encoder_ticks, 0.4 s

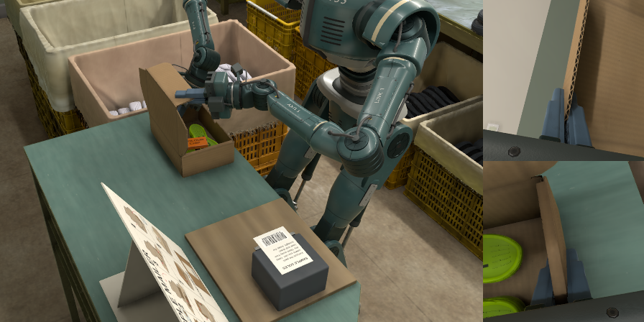R joints 74 54 -111 119 27 -63 90, 448 -220 22, 54 -3 -84, -3 -100 2, 9. L joints 60 34 -87 118 -18 -47 -1, 496 -39 219, 78 -61 -13, -16 0 -99, 2. Torso joints 412. Base. Camera 972 1055 966, -40 -67 -62, -87 50 2
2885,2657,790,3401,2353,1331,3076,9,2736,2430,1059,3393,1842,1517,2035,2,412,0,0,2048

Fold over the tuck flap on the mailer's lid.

2874,2648,782,3398,2314,1312,3087,1,2636,2417,1075,3330,1549,1558,2119,42,413,0,0,2048
